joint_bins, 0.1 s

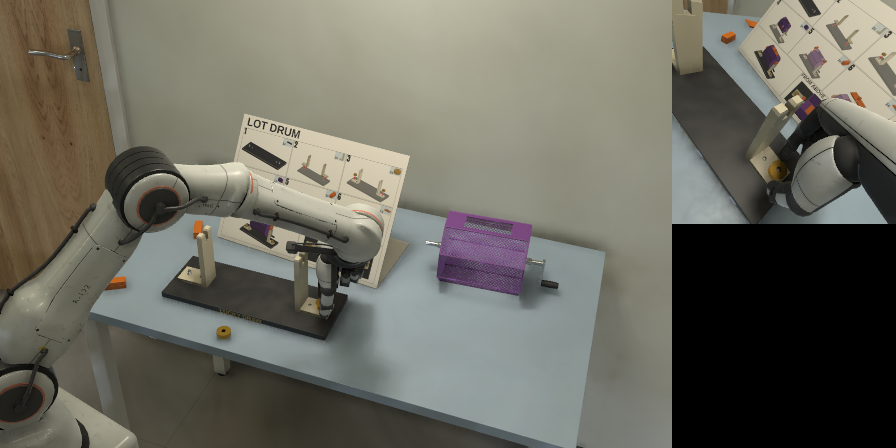R joints 27 37 87 26 62 -103, 666 -155 47, -12 8 -99, 80 60 -5, 20, tips 20 37 177, 21 96 178, 9 61 104, -14 57 92, -30 55 82. Torso joints 414. Base. Camera -356 -853 1116, 68 45 -58, 56 -83 1

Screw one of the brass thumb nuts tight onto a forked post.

128 128 128 128 128 128 39 128 128 128 128 128 128 128 128 128 128 128 128 128 128 129 128 128 128 128
